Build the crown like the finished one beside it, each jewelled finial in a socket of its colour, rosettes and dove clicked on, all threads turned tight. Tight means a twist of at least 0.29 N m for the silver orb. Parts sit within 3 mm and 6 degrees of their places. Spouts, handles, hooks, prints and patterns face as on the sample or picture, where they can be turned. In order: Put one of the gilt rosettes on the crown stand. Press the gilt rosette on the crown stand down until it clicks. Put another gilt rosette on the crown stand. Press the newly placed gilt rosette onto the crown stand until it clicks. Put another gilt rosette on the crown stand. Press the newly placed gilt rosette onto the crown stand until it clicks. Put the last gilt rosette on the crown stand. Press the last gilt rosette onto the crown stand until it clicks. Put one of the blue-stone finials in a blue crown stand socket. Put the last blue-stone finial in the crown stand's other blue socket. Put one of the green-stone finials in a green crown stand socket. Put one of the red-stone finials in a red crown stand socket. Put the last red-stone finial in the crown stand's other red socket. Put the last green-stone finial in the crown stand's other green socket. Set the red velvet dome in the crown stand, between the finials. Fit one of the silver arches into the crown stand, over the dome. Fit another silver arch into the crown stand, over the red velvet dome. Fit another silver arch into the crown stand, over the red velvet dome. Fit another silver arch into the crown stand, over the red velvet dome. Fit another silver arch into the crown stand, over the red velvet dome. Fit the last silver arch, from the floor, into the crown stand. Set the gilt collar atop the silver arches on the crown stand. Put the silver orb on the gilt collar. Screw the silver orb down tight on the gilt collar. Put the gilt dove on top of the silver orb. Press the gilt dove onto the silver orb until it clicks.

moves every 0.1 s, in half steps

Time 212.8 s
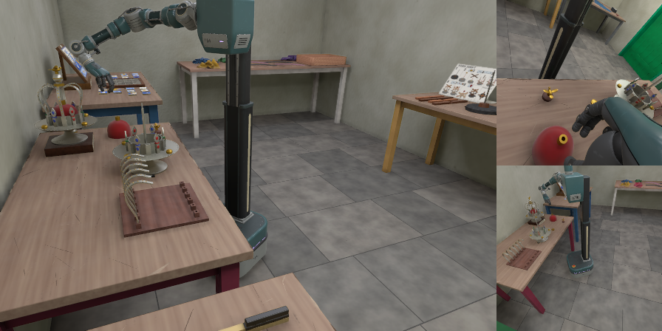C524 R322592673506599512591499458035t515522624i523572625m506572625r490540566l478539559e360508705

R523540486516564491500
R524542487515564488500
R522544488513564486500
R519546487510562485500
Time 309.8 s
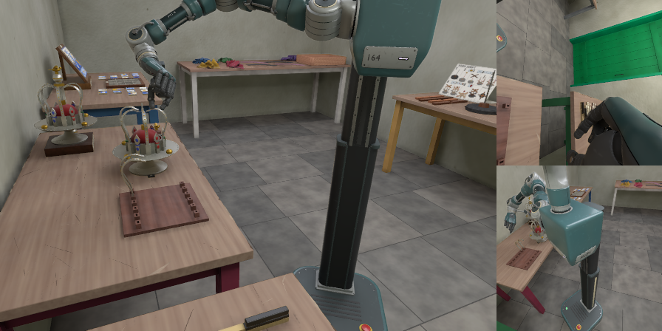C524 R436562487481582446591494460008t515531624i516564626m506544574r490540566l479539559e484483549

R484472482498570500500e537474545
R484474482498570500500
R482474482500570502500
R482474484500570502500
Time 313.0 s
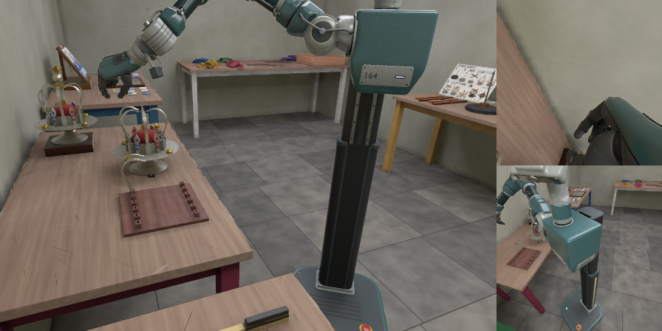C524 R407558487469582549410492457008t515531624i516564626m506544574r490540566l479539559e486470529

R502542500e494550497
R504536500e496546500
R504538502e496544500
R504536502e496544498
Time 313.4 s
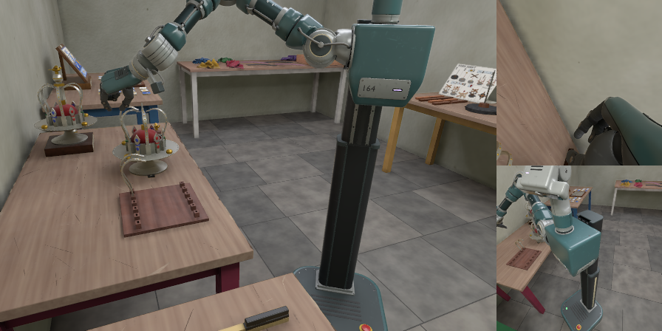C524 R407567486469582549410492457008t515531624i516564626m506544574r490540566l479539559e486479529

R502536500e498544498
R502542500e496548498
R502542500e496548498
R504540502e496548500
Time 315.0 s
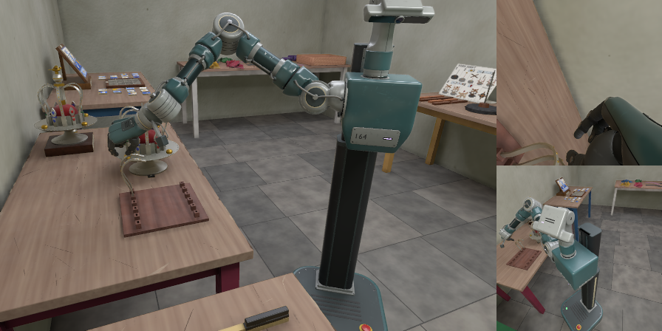C524 R407602486469582549410492457008t515531624i516564626m506544574r490540566l479539559e486515529

R502516500e500526500
Re496514500
hold
hold
hold
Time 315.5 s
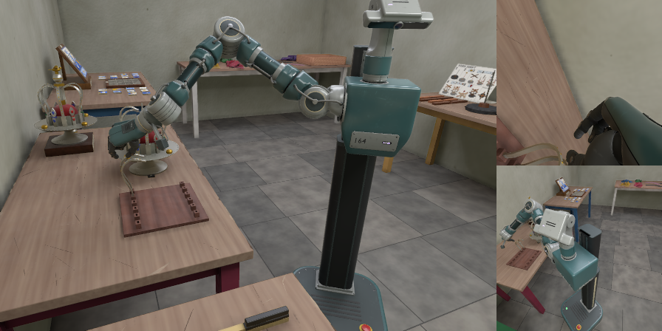C524 R407603486469582549410492457008t515531624i516564626m506544574r490540566l479539559e486518530

R502512502
R502526502
R502534502
R502532502
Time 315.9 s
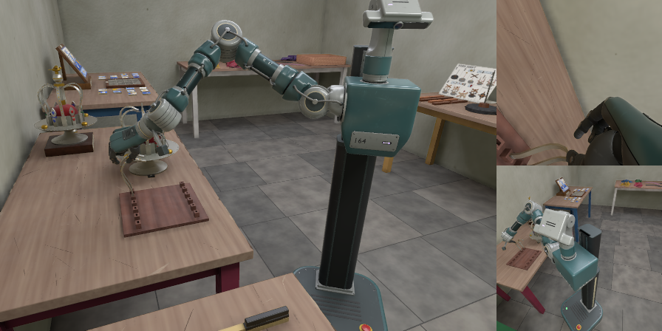C524 R407608487469582549410492457008t515531624i516564626m506544574r490540566l479539559e485520529

R502526502
R502516500
R502508500
hold
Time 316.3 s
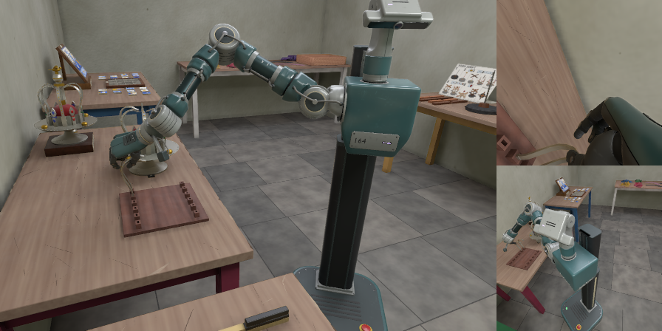C524 R407612487469582549410492457008t515531624i516564626m506544574r490540566l479539559e483523529

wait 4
R502498502
hold
hold
hold
R495510505500502502500
R491520511
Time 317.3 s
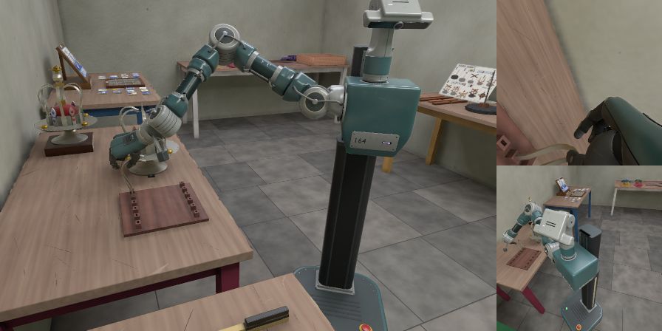C524 R406613487469582549410491458008t515531624i516564626m506544574r490540566l479539559e483523529

R488528517
R490526517
R495518511
R497510508
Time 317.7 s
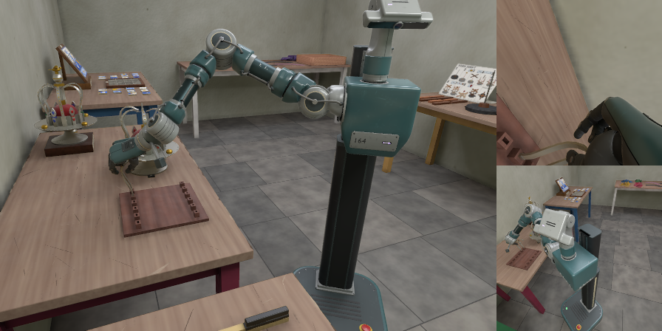C524 R404618490469581549410491458008t515531624i516564626m506544574r490540566l479539559e481527529

hold
hold
hold
Rt500504501i500494500
hold
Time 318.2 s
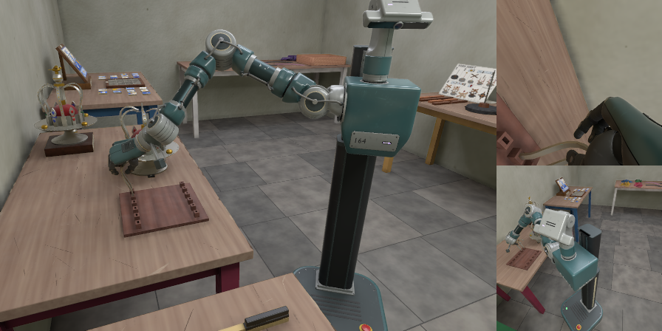C524 R403619491469581549410491458007t515531624i516563626m506544574r490540566l479539559e481527529

Rt500505500i500493500
Rt500506500i501493500
Rt500506500i501493500
Rt500505500i501494499
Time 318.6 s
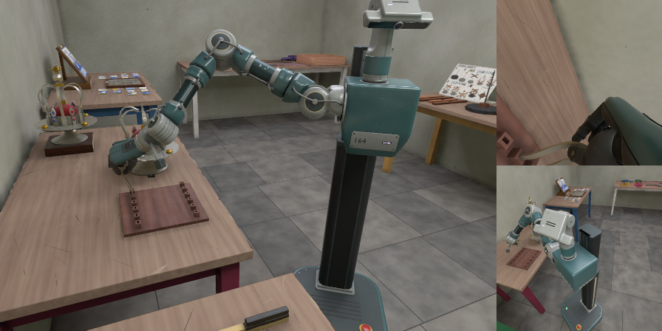C524 R403619491469581549410491458000t515537625i516555627m506544574r490540566l479539559e481527529

R502496502t500503499
R502490502t501508497i501492497m500499499r500501499l500500499
R502480500t501513495i502489496m500500497r500500497l500500497
R502470500t501514495l501500497
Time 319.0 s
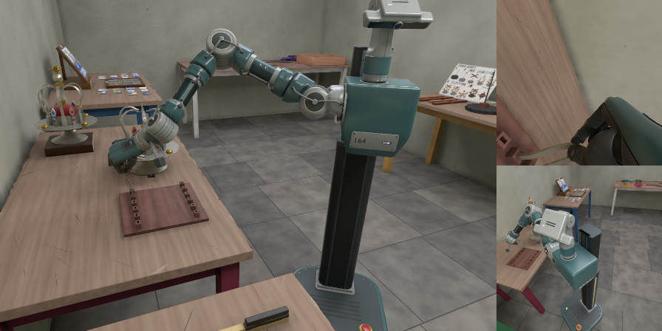C524 R403617491469582549410491458000t515536625i517551625m506544573r490540565l479539558e482526529

R504462500t501513495i501492497m500500497r500500497
R504460500m500500497r500500497l501501497
R502464500m500500497
R502474500i501494498m500500497r500500497
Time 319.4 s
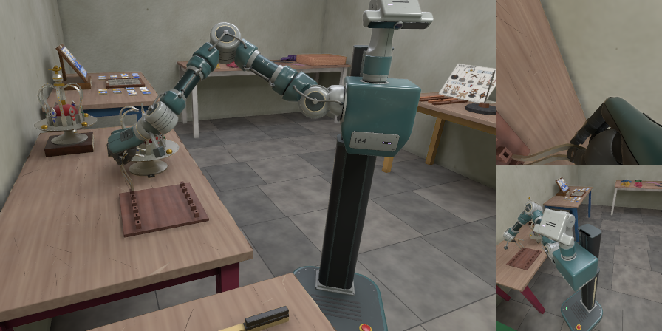C524 R403609491469582549410491458000t515535625i517550625m506544569r491540561l479540554e484521530

R502484500m500500497r500500497l500500498
hold
Rt502514496m500500497r499501498l500501498
hold
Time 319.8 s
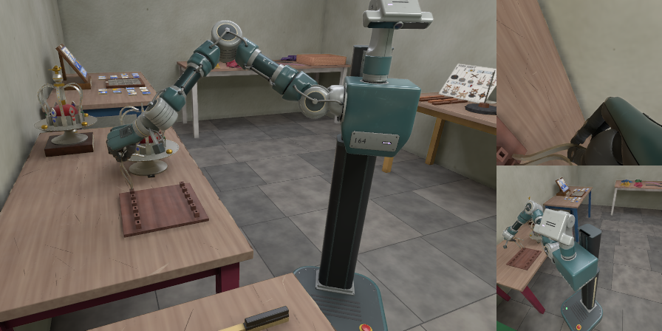C524 R403608491469581549410491458000t515536625i517550625m506544566r490540558l479540552e485520530

hold
R502496502m500501498r500501499l500501499
R502490502e499492494
R502480500e499482494
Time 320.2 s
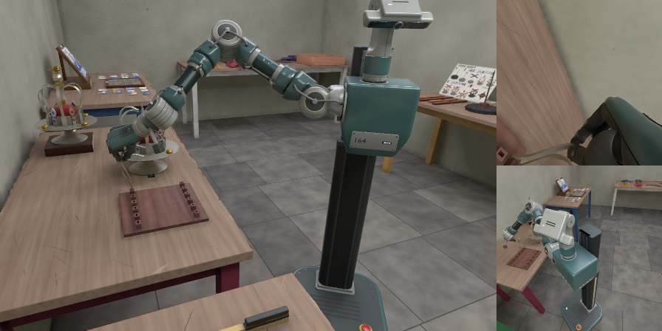C524 R403607491469582549410491458000t515536625i517551625m506545563r490541557l479541551e485519530

R504470500r500501499e496474498
R504460500e496466500
R502452500e498460500
R502446500e500458500
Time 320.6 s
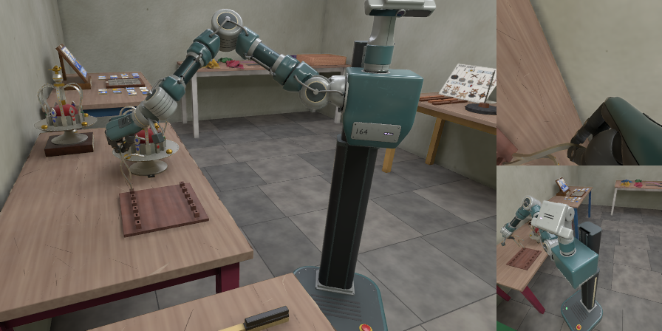C524 R403599491469581549410491458000t515536625i517551625m506545563r490542556l478542551e485511530

R502446500e500458500
R502452500e498460498
R502458500e496462498
R504458500e496462500
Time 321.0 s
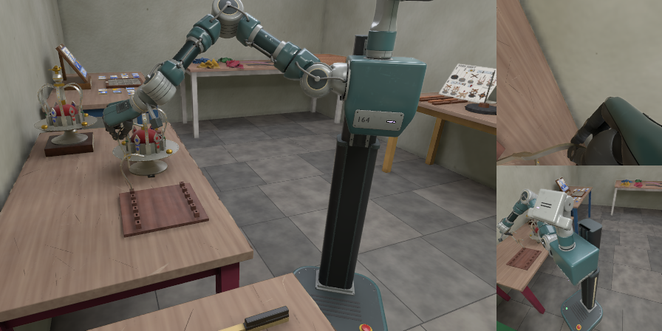C524 R403589491469581549410491458000t515536625i517551625m506545563r490542556l478542551e486501529

R504456502e496462500
R504456502e498462500
R502458500e496464498
R502456500e496464498
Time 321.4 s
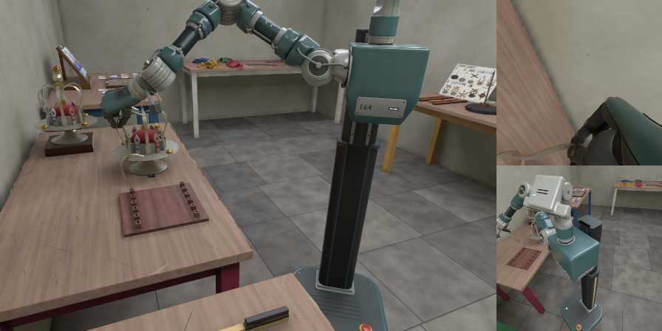C524 R403579491469581549410491458000t515536625i517551625m506545563r490542556l478542551e486492530

R502454500e498462500
R504458500e496464500
R504458500e496464500
R502458500e496464498
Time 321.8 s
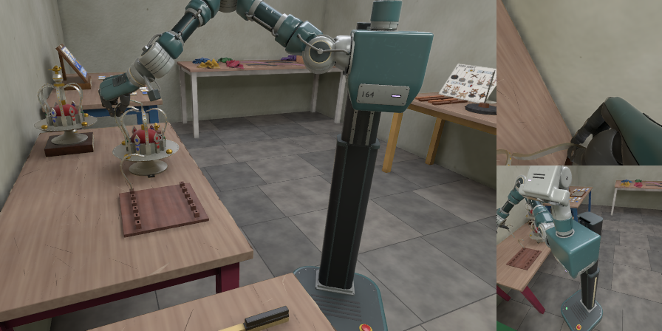C524 R403570491469581549410491458000t515536625i517551625m506545563r490542556l478542551e486483530

R502456500e498464498
R504460500e496466500
R504460502t502514495r500501499e496464500
R504458502e496464498
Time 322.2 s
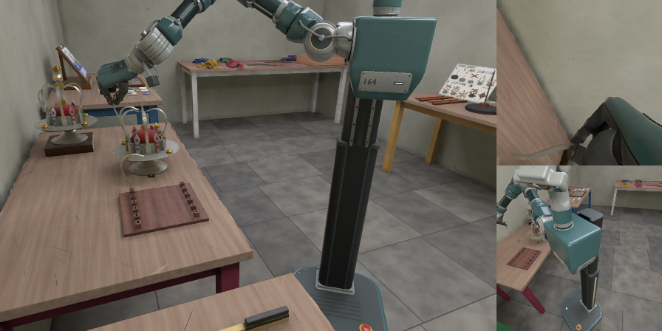C524 R403561491469582549410491458000t515536625i517551625m506545563r490542556l478542551e486474530

R502458500e496466498
R502460500e496466500
R504460500e496464500
R504462500e494466499
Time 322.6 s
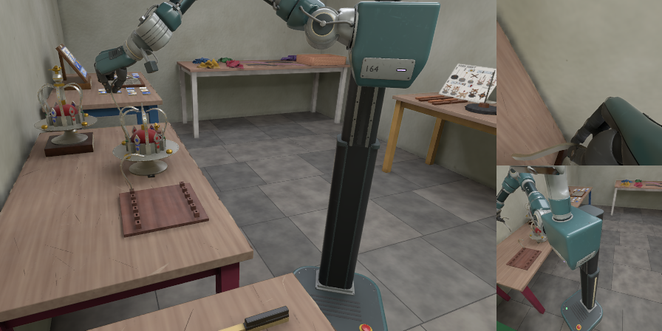C524 R403552491469581549410491458000t515537625i517551626m506545563r490543556l478542551e486465530

R504468500e492470497
R502478502e494482497
Re496494498
R502496500
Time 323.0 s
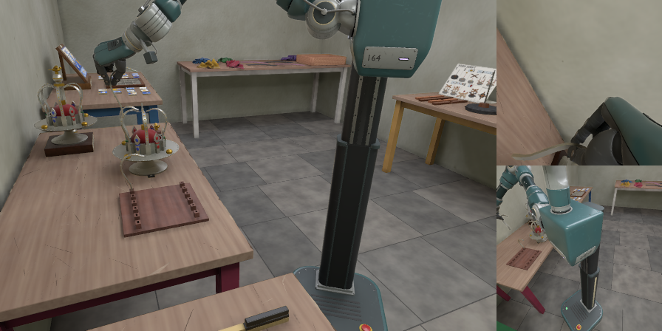C524 R403548491469582549410491458000t515537625i517551626m506545563r490543556l478542551e485460529

hold
R504496500
hold
hold
B499498500
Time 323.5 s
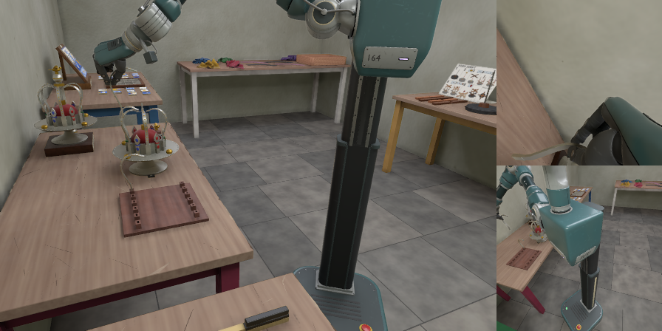C524 R403548491469581549410491458000t515537625i517551626m506545563r490543556l478542551e485460529

B498493500
B496486500
B494480500
B492474500
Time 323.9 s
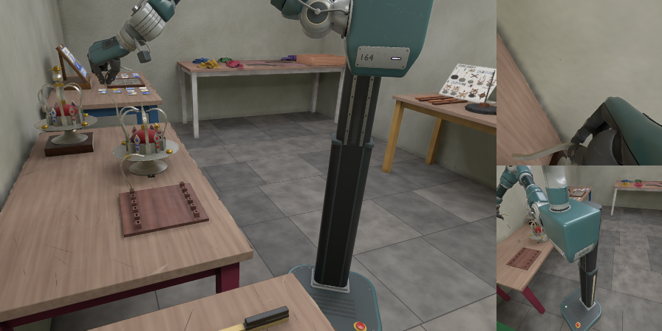C524 R397548494469581549410491458000t515537625i517551626m506545563r490543556l478542551e480460532

B491469500
B490465500
B489462500
B488460499
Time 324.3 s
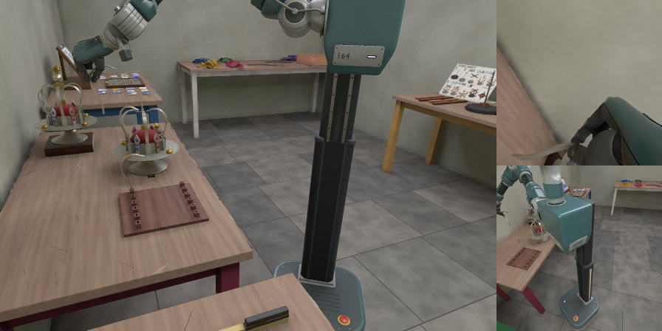C524 R385548500469581549410491458000t515537625i517551626m506545563r490543556l478542551e467460539

B487458499
B487457500
B488457500
B488459500
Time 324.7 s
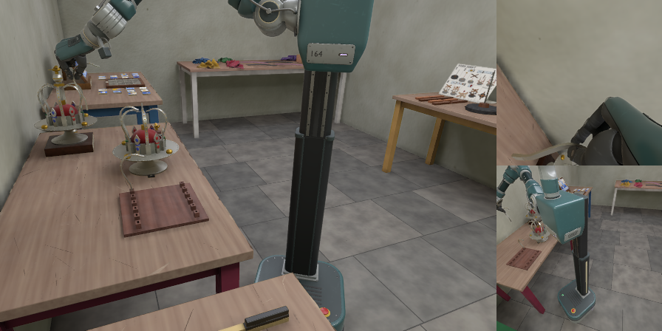C524 R365548511469582549410491458000t515537625i517551626m506545563r490543556l478542551e449460549

B488461500
B489464500
B491468500
B492472500
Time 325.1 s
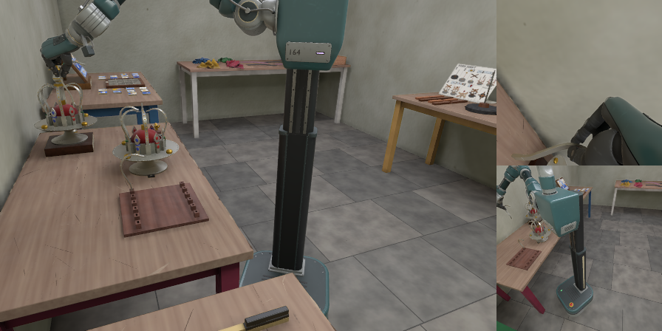C524 R351548519469582549410491458000t515537625i517551626m506545563r490543556l478542551e435460557

B493477500
B495483500
B497490500
hold
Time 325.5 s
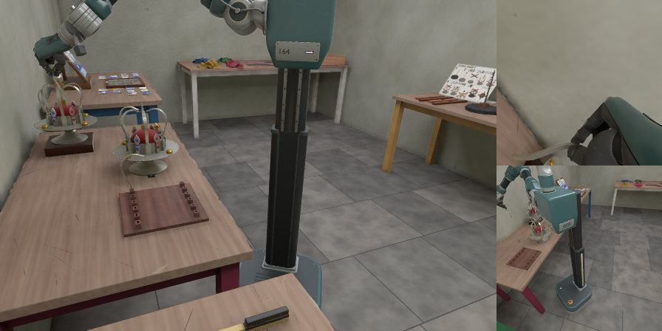C524 R345548522469582549410491458000t515537625i517551626m506545563r490543556l478542551e428459561

hold
hold
hold
hold
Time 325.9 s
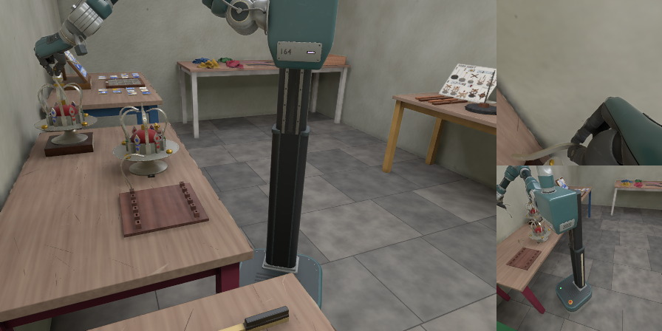C524 R346547522469581549410491458000t515537625i517551626m506545563r490543556l478542551e428460560

hold
hold
hold
R511498525500514500500
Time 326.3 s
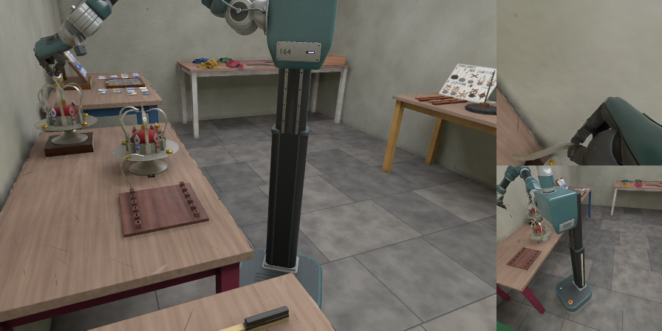C524 R346548522470582549409491459000t515537625i517551626m506545563r490543556l478542551e428460560

R518498553500530500500
R524498571500544500500
R525498578500554500500
R527498578500562500500
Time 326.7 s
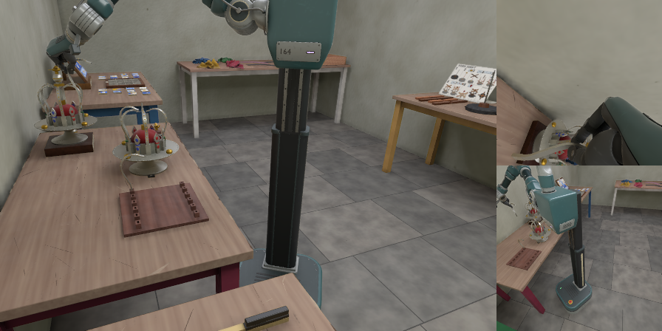C524 R351548538489582556401491493000t515537625i517551626m506545563r490543556l478542551e429458561

R527498576500566500500
R530500572500568500500
R532500570502570500500
R534498567502570500500
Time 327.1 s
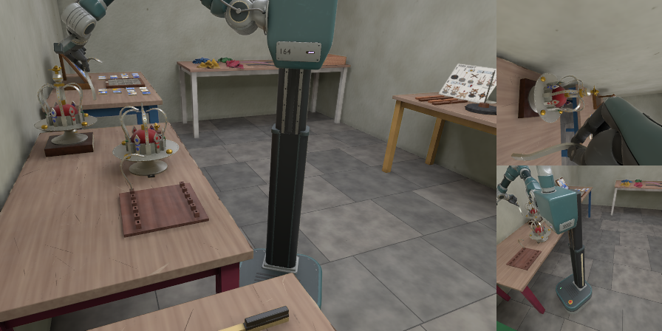C524 R358548554518582555410491543000t515537625i517551626m506545563r490543556l478542551e427460560

R539498563500570498500
R543498562500570498500
R545498560500570500500
R550500554500570500500e490518497
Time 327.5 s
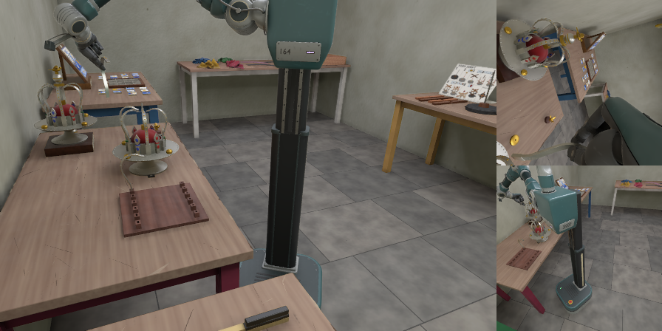C524 R367548565541582541438491578000t515537625i517551626m506545563r490543556l478542551e425464561

R554500551500570500500
R559498547500570500500
R561500546500570500500
R565502542500570500500
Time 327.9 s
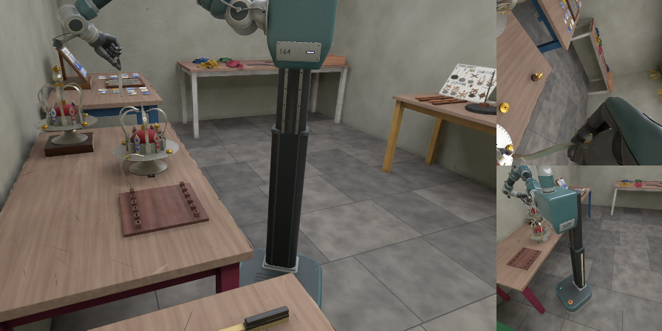C524 R379548574556582515486491599000t515537625i517552626m506545563r490543556l478542551e425465563

R570506539498568500500
R574516535498568500500
R577528531500566498500
R575546527500558498500
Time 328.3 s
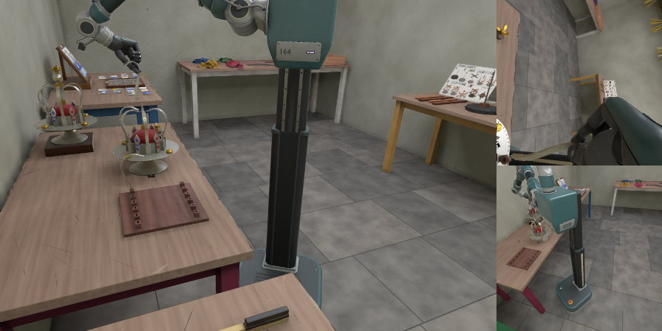C524 R397553581556581483541492591000t515537625i517552626m506545563r490543556l478542551e428465568

R572564523500548500500
R568576518500536500500
R561580515500526500500
R549570510500516500500
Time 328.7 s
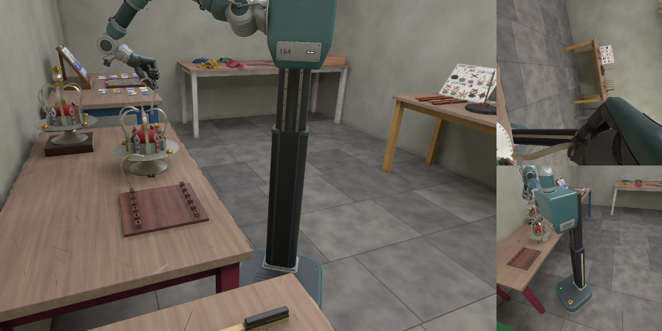C524 R410570585550581469562492578000t515537625i517552626m506545563r490543556l478542551e427469572

R537554507500510500500
R526536503
R516520502500502500500
R508508501
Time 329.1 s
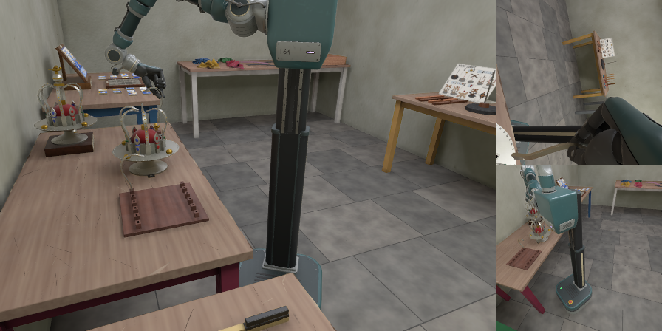C524 R414577585549581467565492576000t516537625i517552626m506545563r490543556l478542551e426473573

hold
hold
hold
hold
R502498496
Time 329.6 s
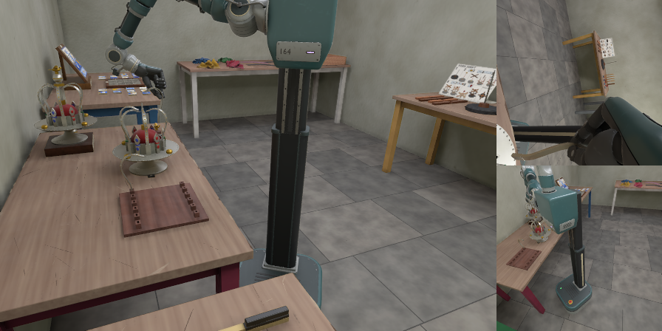C524 R414577586549581467565492576000t515537625i517552626m506545563r490543556l478542551e426473573

R503498494
hold
hold
hold
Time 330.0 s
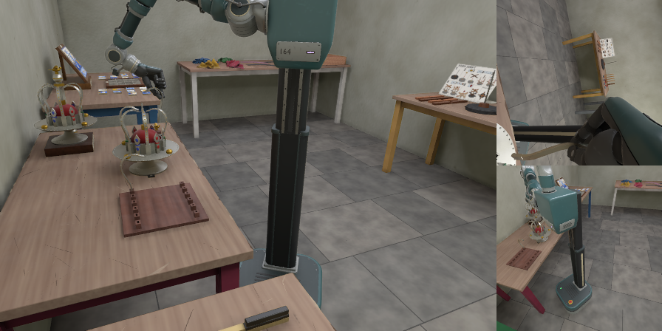C524 R414577585549581467565492576000t515537625i517552626m506545563r490543556l478542551e426473573

R502510496502496502500
R501524494502490500500
R499532492502490500500
R499530494502492500500
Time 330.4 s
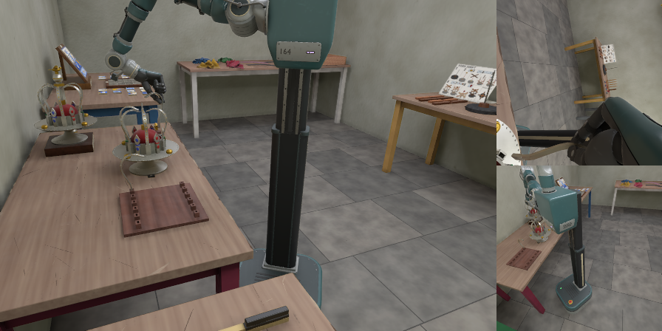C524 R414582584550581471561491579000t515537625i517552626m506545563r490543556l478542551e424476571

R500522498
R502514500
R504506498
hold
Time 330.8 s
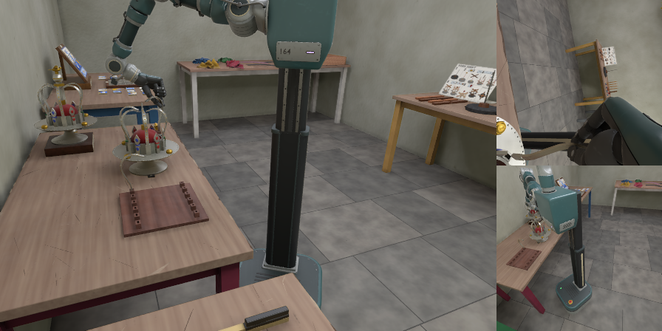C524 R414586584551582472559491580000t515537625i517552626m506545563r490543556l478542551e423478570

hold
hold
R502502498
R500506498
R500508498
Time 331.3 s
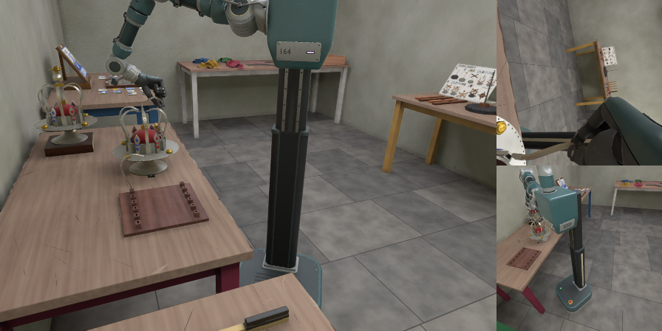C524 R414586584551582472560491580000t515537625i517552626m506545563r490543556l478542551e422479570

R502506498
hold
R502500500
hold
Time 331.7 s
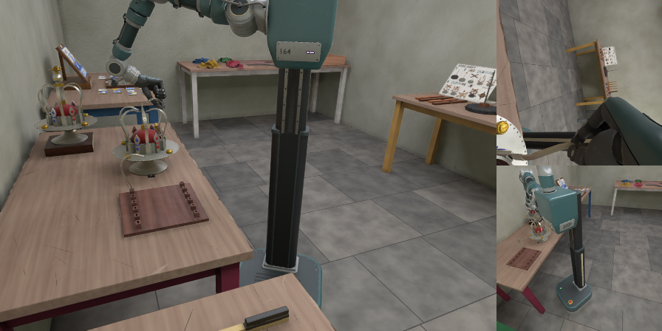C524 R414587584551582472560491580000t515537625i517552626m506545563r490543556l478542551e422480569

hold
hold
R504500498
R504502498
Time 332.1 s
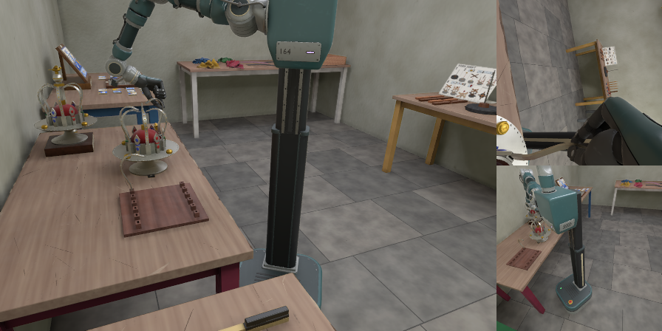C524 R414588585551582472560491580000t515537625i517552626m506545563r490543556l478542551e422480569

R504502498
R502504498
R502504498
R502504498
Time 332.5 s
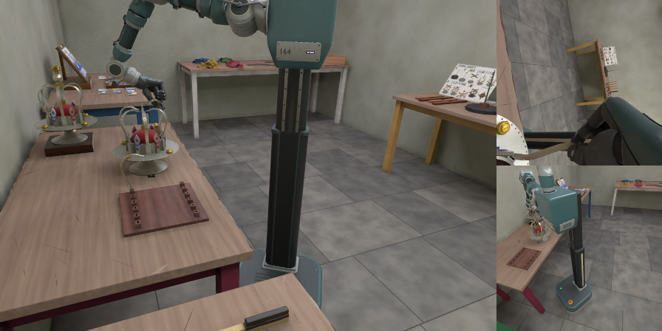C524 R414589584551582472560491580000t515537625i517552626m506545563r490543556l478542551e422481569

R502504498
R502504498
R502498498
R502500496
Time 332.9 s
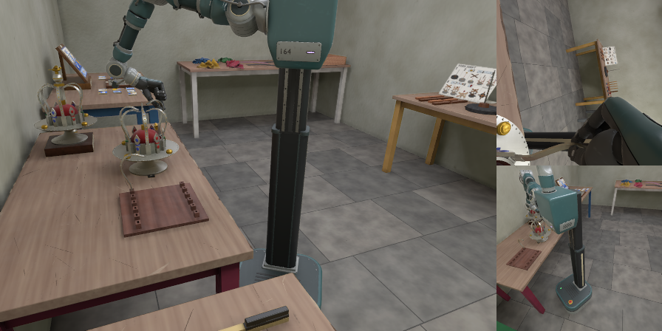C524 R414589585550582472560491580000t515537624i516552626m506545563r490543556l478542551e421481569

hold
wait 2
R502500498
hold
R502504498
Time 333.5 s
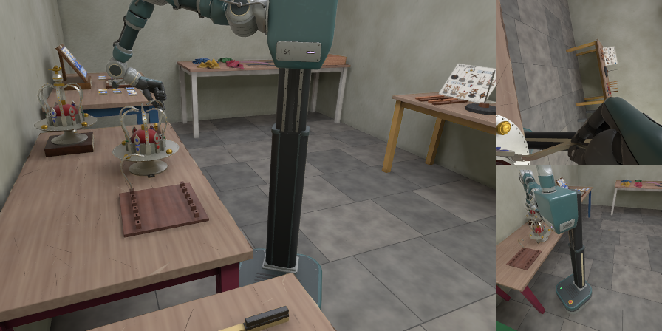C524 R414589585551582472560491580000t515537624i516552626m506545563r490543556l478542551e421481569

R502508498
R502506496498498500500
R502504496
R502502496500500500500
hold
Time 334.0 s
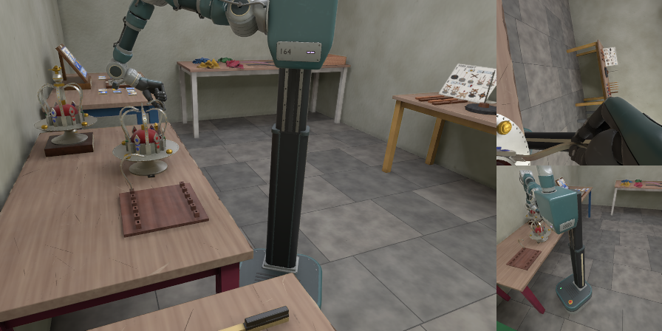C524 R414590585551581472559491580000t514538624i516553626m506545563r490543556l478542551e421482569

Rt504516494i502488495m500500501r499500501
R500508496t506528487i505475488m500500502r500500502l500500501
R500516496t508541476i509462475
R500516498t508544473i509460473m500500501r499500500
